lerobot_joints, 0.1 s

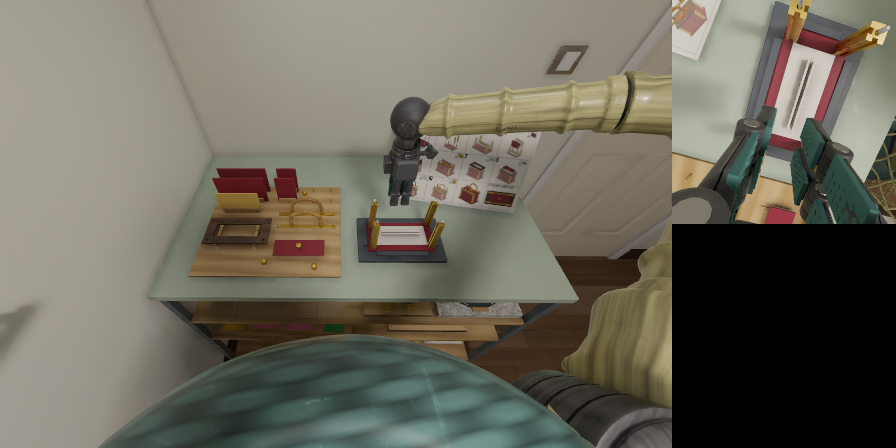R joints 115 57 57 120 94 77 -21, 630 -280 188, 0 -7 -100, -99 17 -1, 26. Torso joints 708. Base. Head -10 51. Camera 125 -15 731, 62 -11 -78, -17 -99 0
{"j1.pos": 115.1, "j2.pos": 56.8, "j3.pos": 57.4, "j4.pos": 120.4, "j5.pos": 94.0, "j6.pos": 76.9, "j7.pos": -20.7, "grip.pos": 23, "t1.pos": 708.2, "forward.pos": 0.0, "left.pos": 0.0, "turn_left.pos": 0.0, "pan.pos": -9.9, "tilt.pos": 50.9}

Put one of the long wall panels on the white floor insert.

{"j1.pos": 114.0, "j2.pos": 49.4, "j3.pos": 59.8, "j4.pos": 116.7, "j5.pos": 97.2, "j6.pos": 76.2, "j7.pos": -17.9, "grip.pos": 23, "t1.pos": 707.5, "forward.pos": 0.0, "left.pos": 0.0, "turn_left.pos": 0.0, "pan.pos": -9.9, "tilt.pos": 50.9}
